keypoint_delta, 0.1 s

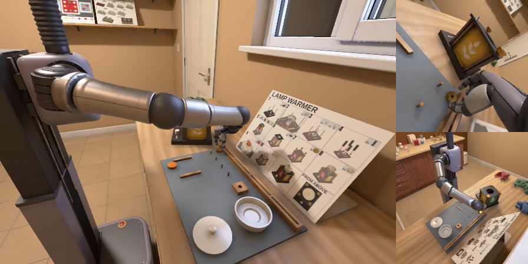R 102 417 669, 0 100 0, -40 0 92, 19, tips 13 17 104, 13 61 105, 5 36 63, -8 34 56. Base. Camera 458, 1 47 88, 100 -2 0

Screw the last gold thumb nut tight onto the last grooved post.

R500518501503500495498500503t500500500i500500500m499500500r500500500
